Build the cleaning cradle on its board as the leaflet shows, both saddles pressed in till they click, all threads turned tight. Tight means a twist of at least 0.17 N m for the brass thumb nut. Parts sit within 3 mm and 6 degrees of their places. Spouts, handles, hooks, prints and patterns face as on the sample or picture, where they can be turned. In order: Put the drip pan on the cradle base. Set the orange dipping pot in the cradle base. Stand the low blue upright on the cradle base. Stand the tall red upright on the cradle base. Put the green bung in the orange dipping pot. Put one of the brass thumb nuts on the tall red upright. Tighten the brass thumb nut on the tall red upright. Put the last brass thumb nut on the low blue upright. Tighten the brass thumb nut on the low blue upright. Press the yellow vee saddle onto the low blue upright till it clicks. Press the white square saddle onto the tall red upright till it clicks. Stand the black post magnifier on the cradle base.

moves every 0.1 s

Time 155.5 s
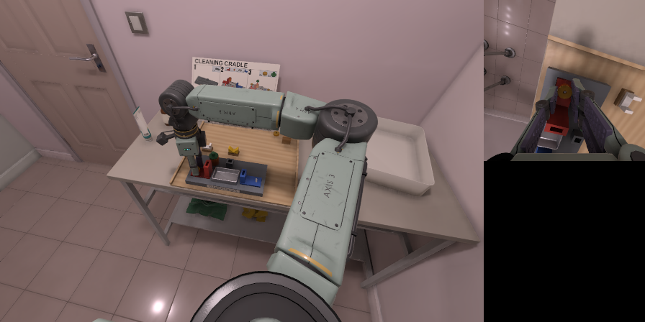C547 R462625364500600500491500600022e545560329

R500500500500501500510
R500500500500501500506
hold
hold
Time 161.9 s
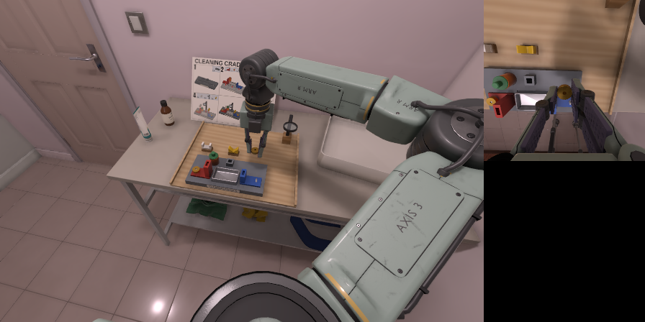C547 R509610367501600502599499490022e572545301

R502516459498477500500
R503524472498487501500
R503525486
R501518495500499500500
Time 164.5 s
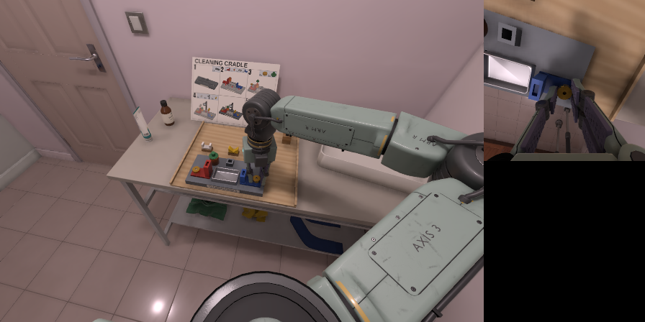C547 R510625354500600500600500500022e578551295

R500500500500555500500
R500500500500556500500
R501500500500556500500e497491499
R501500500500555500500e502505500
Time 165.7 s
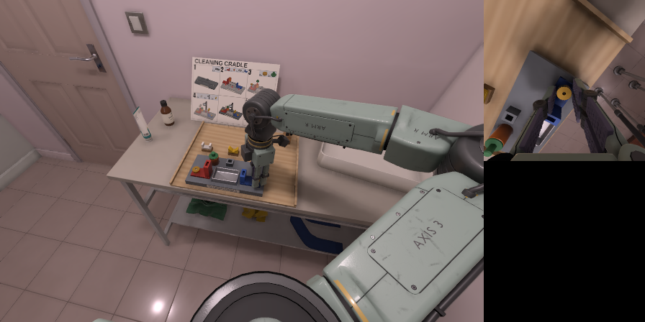C547 R510625354500600500535500406028e577548295

R500500500500444500500
R500500500500444500500
R500500500500443500500
R500500500500443500500
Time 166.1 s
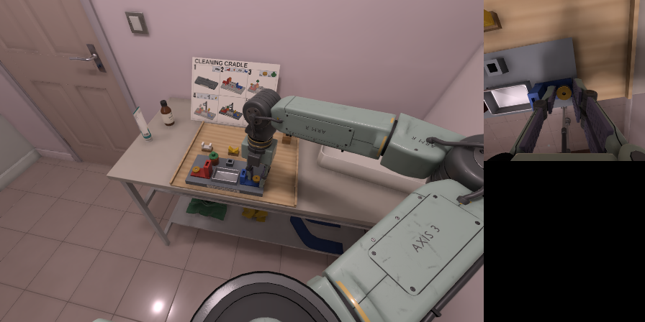C547 R510625354500600500596500473028e579553296

R500500500500444500500
R500500499500444500500
R500500499500444500500
R500500500500443500500
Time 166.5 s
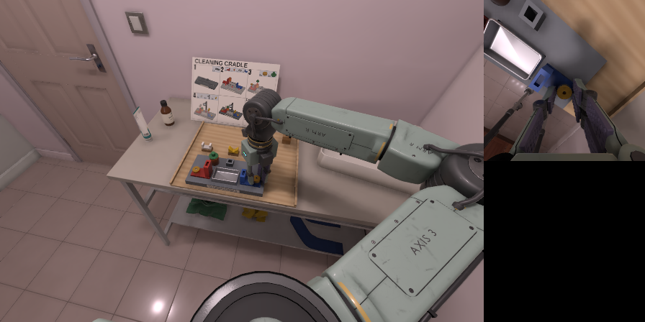C547 R510625353500600500585500553028e580557296

R500500500500445500500e502513501
R500500500500445500500
R500501500500443500500
R500500500500443500500
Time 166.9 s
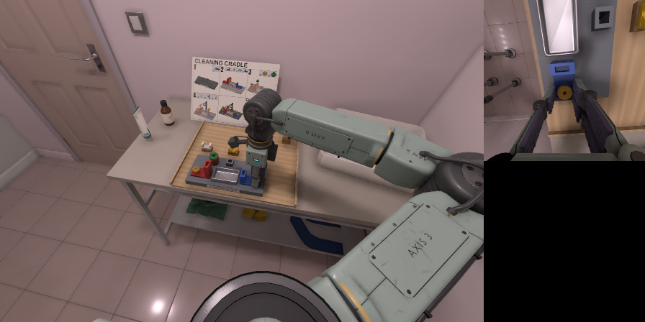C547 R510625354500600500519500598028e580562296

R500500500500443500500
R500500500500443500500
R500500500500444500500
R501500500500443500500
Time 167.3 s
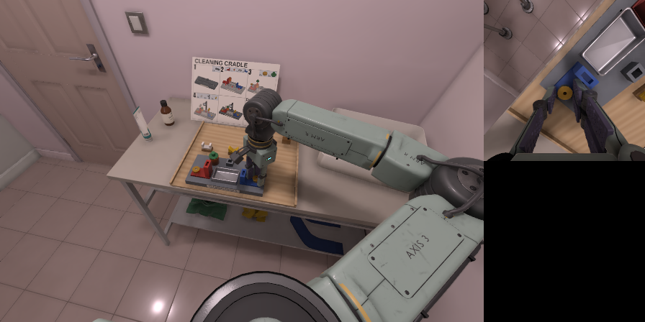C547 R510625354500600500439500579028e581565296

R501500500500444500500
R500500500500444500500
R500500501501444500500
R500500501501446500500
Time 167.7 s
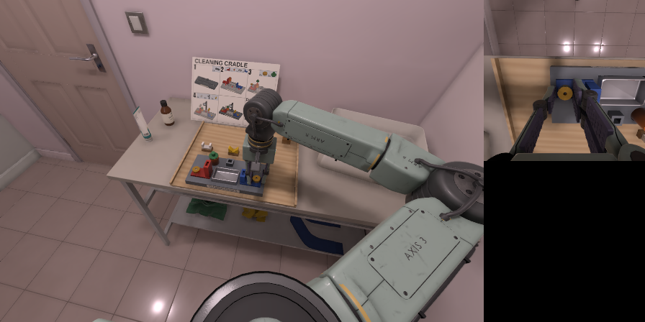C547 R511625354500600500400500509028e581567297

R500500500500454500500
R500500500500465500500
R500500500500481500500
hold
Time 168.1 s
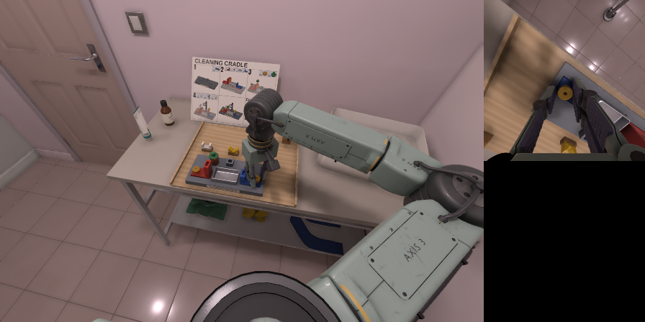C547 R511625354500600500409500458028e581569297

hold
hold
R500500500500523500492e499500501
R500500500500546500500
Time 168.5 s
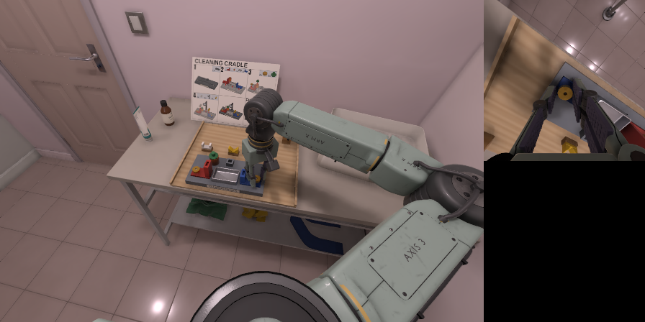C547 R511625354500600500405500470027e581569297

R500500499500555500500
R500500499500556500500
R500500500499557500500
R500500500499557500500e499496501
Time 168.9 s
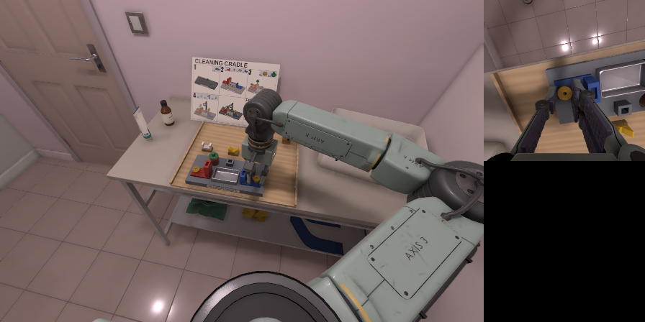C547 R510625354500600500413500549023e581566297

R500500500500556500500
R500500500500557500500
R500500500500556500500
R500500500500556500500
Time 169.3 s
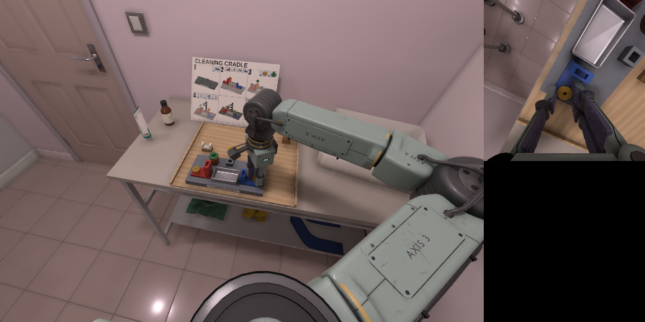C547 R510625354500600500468500595023e581563296

R500500500500556500500
R500500500500557500500
R500500500500556500500
R501500500500556500500e498493500
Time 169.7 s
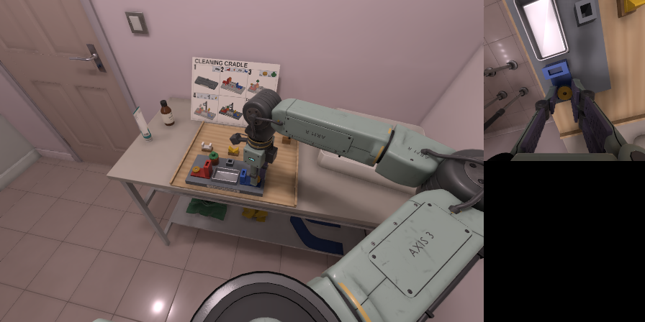C547 R510625354500600500558500582023e580559296

R501500500500556500500
R501500500500557500500
R501500500499556500500
R501500500499556500500
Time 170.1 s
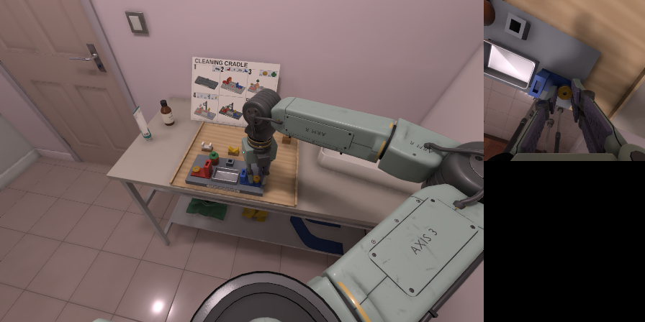C547 R510625354500600500599500512023e579555296

R501500500500556500500e498490499
R501500500500557500500
R501500500500556500500
R501500500500557500500
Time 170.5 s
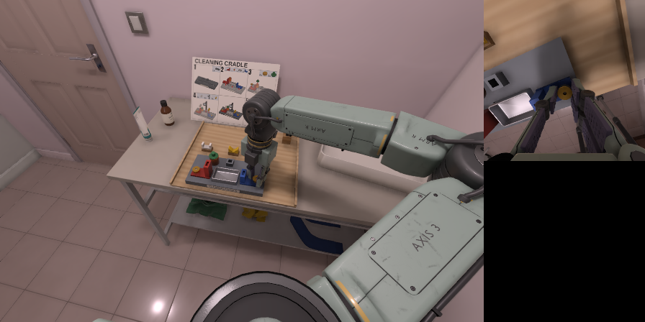C547 R510625354500600500576500435023e578551295

R501500500500557500500e497490499
R501500500500554500500
R501500499500546500500
R501500499500534500505
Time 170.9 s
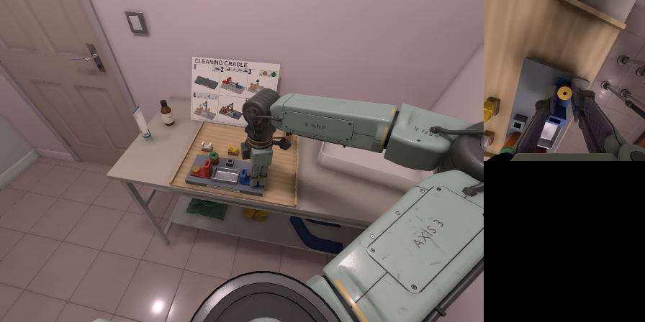C547 R510625354500600500510500400023e577546295

R501500499500512500500
R500500500500492500500
R499500500500482500500
R500500500500480500500
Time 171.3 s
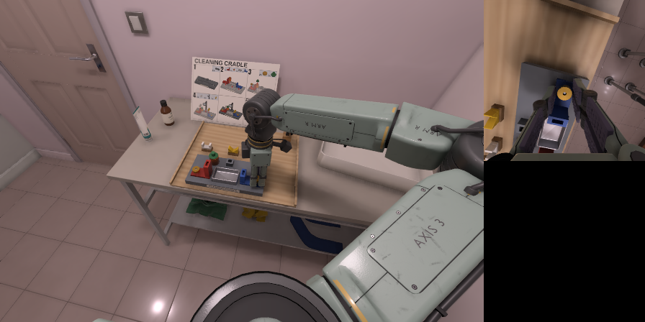C547 R510625354500600500506500400028e577546295

R500500500500481500500
R500500500500479500500
R499500500500466500500
R500500500500452500500
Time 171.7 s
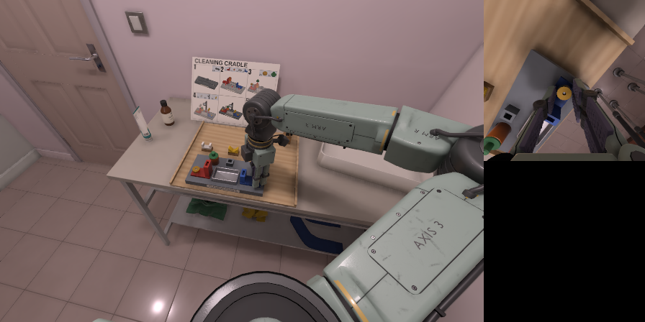C547 R510625354500600500538500407028e578548295

R500500500500446500500
R500500500500444500500
R500500500500444500500
R500500500500444500500e503515502
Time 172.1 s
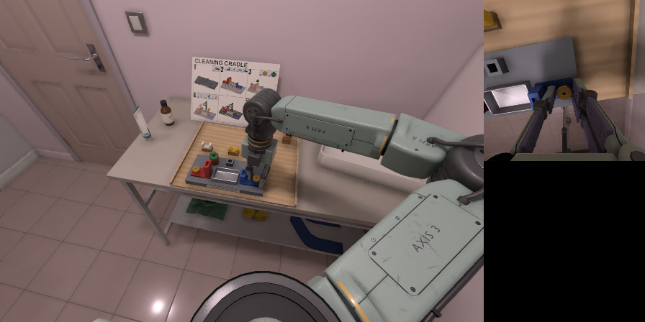C547 R510625354500600500596500472028e579553295

R500500500500443500500
R500500499500443500500
R500500499501444500500
R500500500501444500500
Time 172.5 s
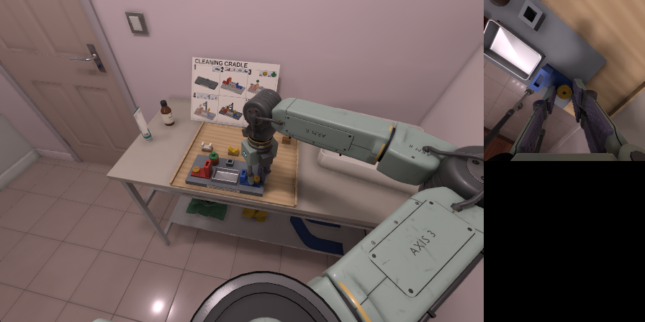C547 R510625354500600500590500543028e580559296

R500500500500443499500
R500500500500443499500
R500500500500444500500
R501500500500444500500
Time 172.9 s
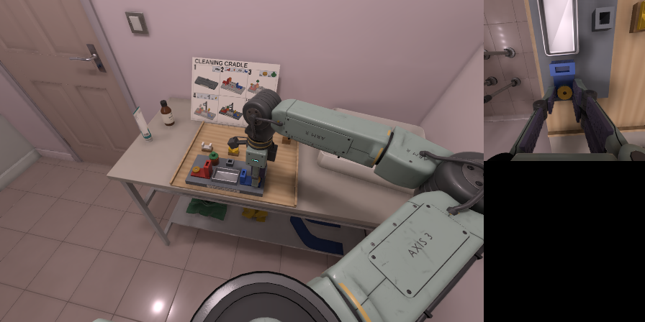C547 R510625354500600500518500598028e580562296

R501500500500444500500
R500500500500444500500e501512501
R500500500500444500500
R500500500500443499500
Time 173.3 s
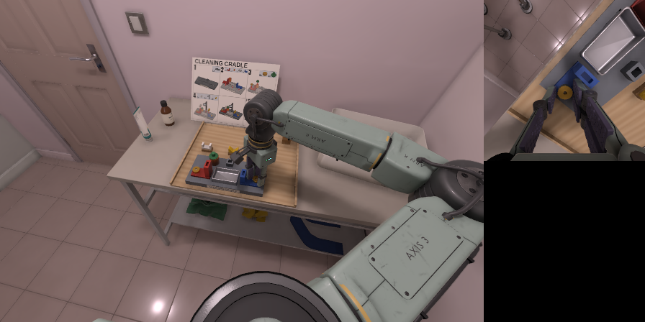C547 R510625354500600500448499586028e581566296

R500500500500443499500
R500500500500444500500
R500500500500444500500
R500500500500446500500
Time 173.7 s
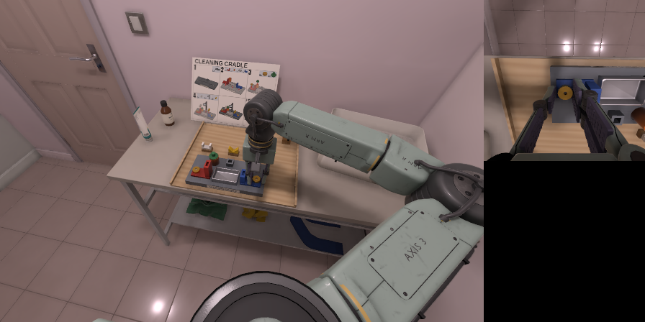C547 R511625354500600500400500509028e581568296

R500500500500453500500
R500500501500466500500
R500500501500480500500
hold
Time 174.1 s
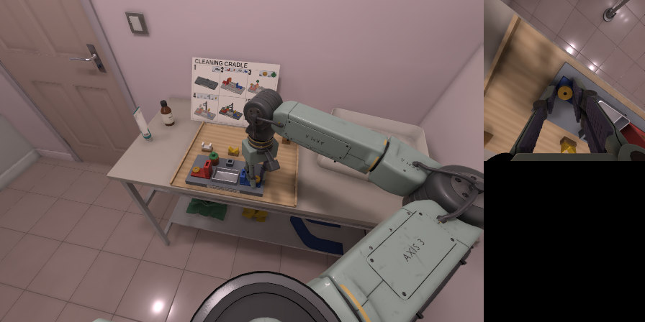C547 R511625354500600500409500458028e581569297

hold
hold
R500500500500523500493
R500501499500547500500e499497500
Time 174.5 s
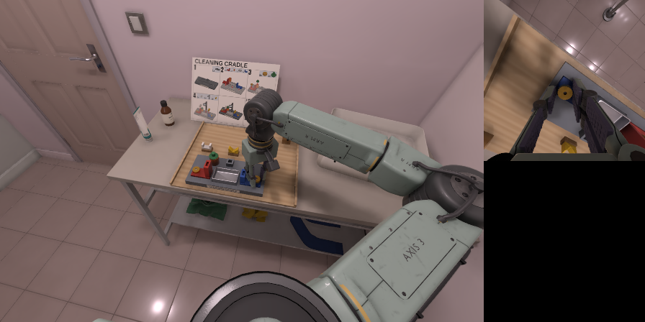C547 R511625354500600500405500468028e581569297

R500501499500556500500
R500500500500556500500
R500500500500556500500
R500500500500557500497e500496500
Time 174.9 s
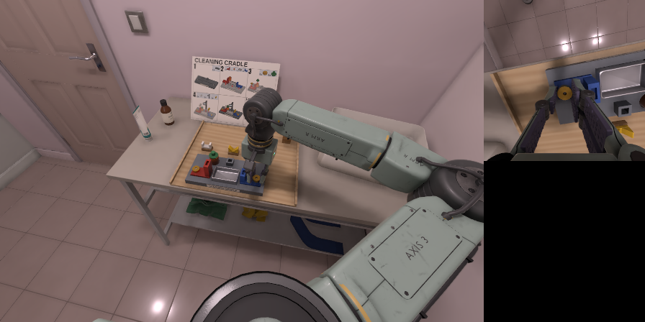C547 R510624354500600500413500549023e581565296

R500500500500556500500
R500500500500557500500
R501500500500558500500
R501500500500557500500
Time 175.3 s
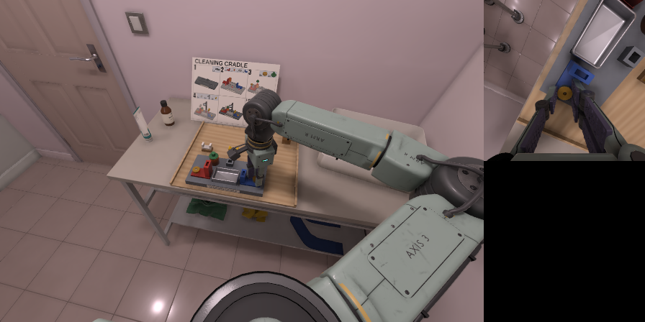C547 R510625354500600500478500598023e581564296

R501500500500556500500
R501500500500556500500
R501500500500556500500
R501500500500556500500e499493499
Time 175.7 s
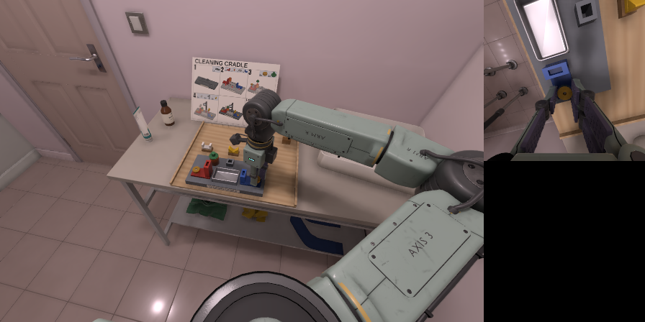C547 R510625354500600500548500588023e580560296

R501500500500557500500
R501500500499556500500
R501500500499556500500
R501500500500556500500
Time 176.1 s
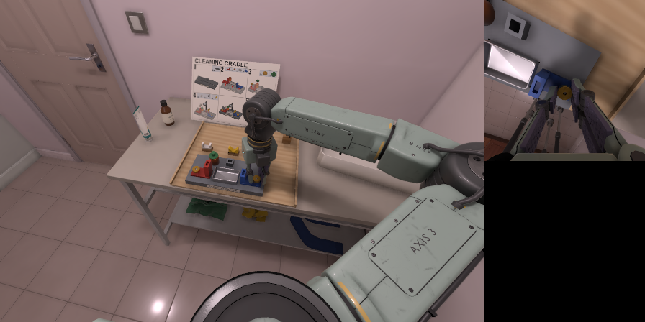C547 R510625354500600500597500523023e579556296

R501500500500556500500e499492499
R501500500500556500500
R501500500500557500500
R501500499500557500500
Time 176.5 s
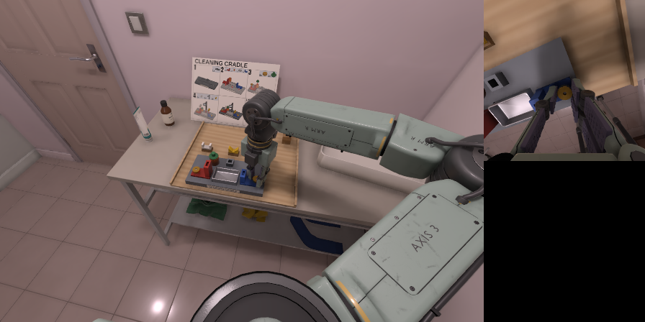C547 R510625354500600500576500435023e578552296

R501500499500556500500
R501500499500554500500
R501500500500547500500
R500500500500532500505
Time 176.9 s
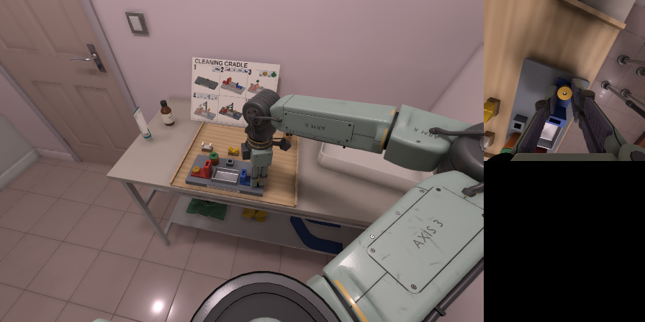C547 R510625354500600500509500400023e577546295

R500500500500496500500
R500500499500463500500
R500500499500447500500e505517501
R500500500500444500500
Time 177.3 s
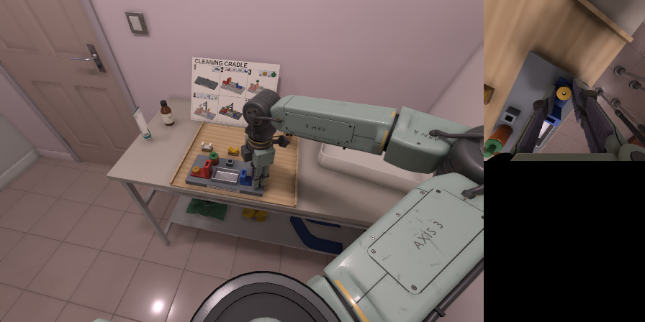C547 R510625354500600500544500410028e578549295

R500500500500444500500
R500500500500444500500
R499500500500443500500
R499500500500444500500
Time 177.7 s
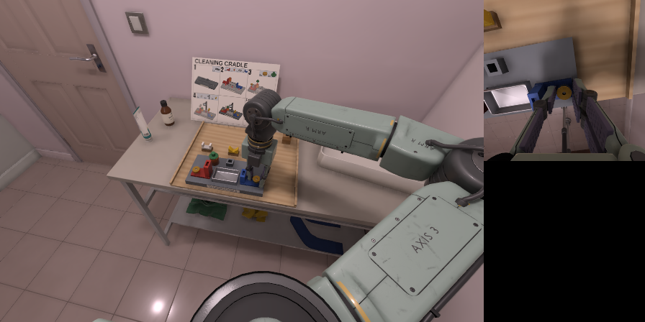C547 R510625354500600500596500473028e579554296

R500500499500444500500
R500500500500444500500
R501500500500443500500
R500500500500443500500
